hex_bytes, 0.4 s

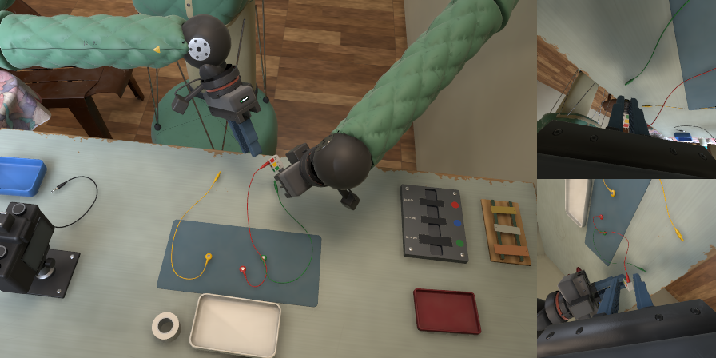R -25 677 511, 36 83 -43, -54 56 63, 24. L 45 733 485, -36 83 42, -76 0 -65, 10. Camera 807, 1 84 54, 100 -1 0

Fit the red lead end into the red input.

8387FB6BF800800800C877FF8017FF800800800FF6
